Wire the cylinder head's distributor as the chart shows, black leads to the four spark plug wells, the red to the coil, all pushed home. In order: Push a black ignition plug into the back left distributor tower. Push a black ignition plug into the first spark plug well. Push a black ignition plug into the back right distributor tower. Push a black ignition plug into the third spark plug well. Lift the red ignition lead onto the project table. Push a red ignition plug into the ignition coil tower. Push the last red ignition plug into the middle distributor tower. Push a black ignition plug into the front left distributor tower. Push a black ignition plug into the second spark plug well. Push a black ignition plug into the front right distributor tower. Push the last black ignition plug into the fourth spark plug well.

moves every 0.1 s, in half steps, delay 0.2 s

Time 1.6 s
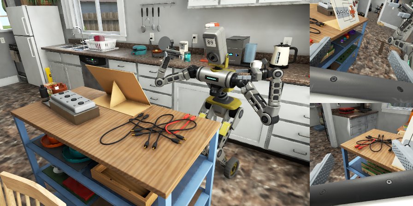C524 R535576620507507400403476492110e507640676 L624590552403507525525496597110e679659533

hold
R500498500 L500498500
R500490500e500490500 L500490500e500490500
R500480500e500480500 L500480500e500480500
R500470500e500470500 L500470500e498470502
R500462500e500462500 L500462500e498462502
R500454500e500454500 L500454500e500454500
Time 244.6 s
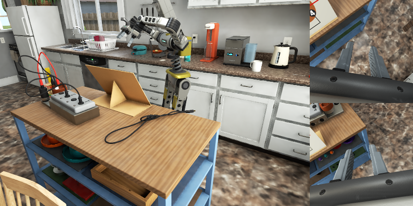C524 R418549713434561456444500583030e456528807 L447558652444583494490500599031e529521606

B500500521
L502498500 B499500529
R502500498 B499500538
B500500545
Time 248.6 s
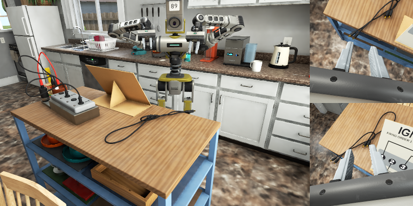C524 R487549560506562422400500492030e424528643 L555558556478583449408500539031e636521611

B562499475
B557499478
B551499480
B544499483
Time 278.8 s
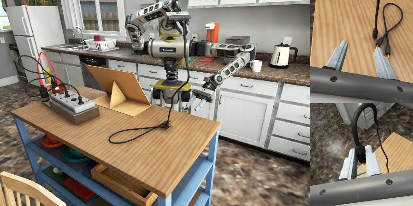C524 R536522488527554420405500468016e467513574 L545614484432550446438500578050e636559553

hold
hold
hold
hold
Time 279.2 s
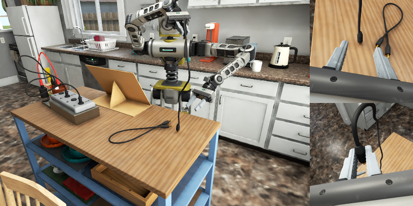C524 R536522488527554420405500468016e467513574 L545614484432550446438500578050e636559553

hold
hold
hold
hold
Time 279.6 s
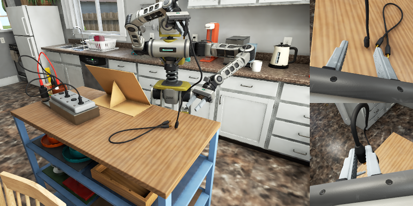C524 R536522488527554420405500468016e467513574 L545614484432550446438500578050e636559553

hold
hold
hold
hold
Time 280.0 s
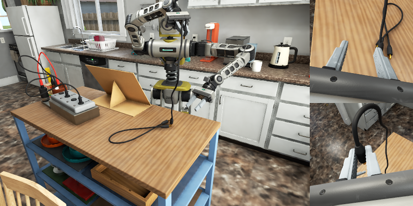C524 R536522488527554420405500468016e467513574 L545614484432550446438500578050e636559553

hold
hold
hold
hold
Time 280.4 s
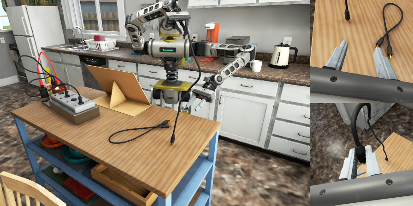C524 R536522488527554420405500468016e467513574 L545614484432550446438500578050e636559553

hold
hold
hold
hold
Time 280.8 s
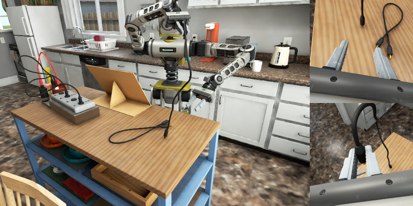C524 R536522488527554420405500468016e467513574 L545614484432550446438500578050e636559553

hold
hold
hold
hold
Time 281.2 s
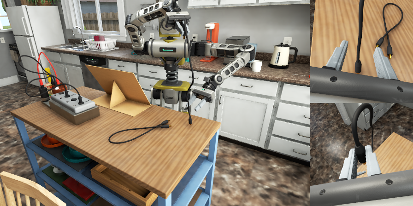C524 R536522488527554420405500468016e467513574 L545614484432550446438500578050e636559553

hold
hold
hold
hold
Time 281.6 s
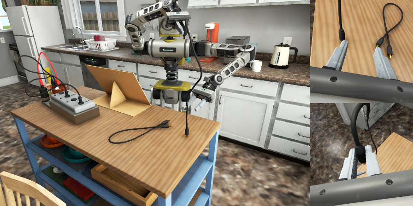C524 R536522488527554420405500468016e467513574 L545614484432550446438500578050e636559553

hold
hold
hold
hold
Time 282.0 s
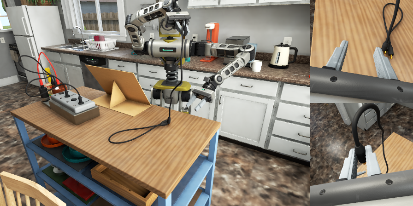C524 R536522488527554420405500468016e467513574 L545614484432550446438500578050e636559553

hold
hold
hold
hold
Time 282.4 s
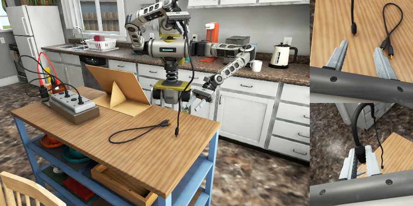C524 R536522488527554420405500468016e467513574 L545614484432550446438500578050e636559553

hold
hold
hold
hold
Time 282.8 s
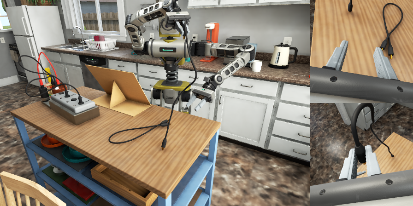C524 R536522488527554420405500468016e467513574 L545614484432550446438500578050e636559553

hold
hold
hold
hold
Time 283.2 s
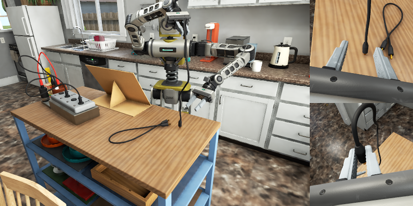C524 R536522488527554420405500468016e467513574 L545614484432550446438500578050e636559553

hold
hold
hold
hold
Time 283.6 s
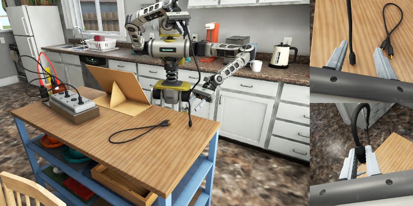C524 R536522488527554420405500468016e467513574 L545614484432550446438500578050e636559553

hold
hold
hold
hold
